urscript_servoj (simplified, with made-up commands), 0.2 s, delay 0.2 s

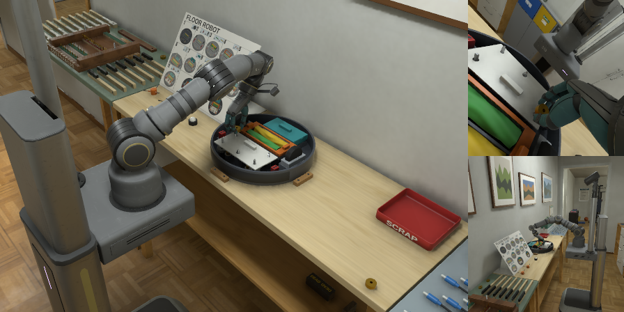R joints 16 59 46 66 -24 103 -153, 466 68 84, 1 0 -100, -100 1 -1, 17, tips 13 24 104, 20 52 105, 6 55 105. Torso joints 558. Base. Camera -392 -912 922, 53 61 -59, 76 -65 1
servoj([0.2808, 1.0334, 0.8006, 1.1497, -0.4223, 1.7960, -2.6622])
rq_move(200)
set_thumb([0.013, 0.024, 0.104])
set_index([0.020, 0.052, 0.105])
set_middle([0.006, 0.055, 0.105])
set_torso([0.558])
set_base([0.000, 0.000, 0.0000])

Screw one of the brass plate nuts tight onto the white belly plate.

servoj([0.2791, 1.0399, 0.7977, 1.1501, -0.4255, 1.7885, -2.6630])
rq_move(247)
set_thumb([0.015, 0.035, 0.101])
set_index([0.019, 0.048, 0.105])
set_middle([0.005, 0.050, 0.103])
set_base([0.000, 0.000, 0.0001])
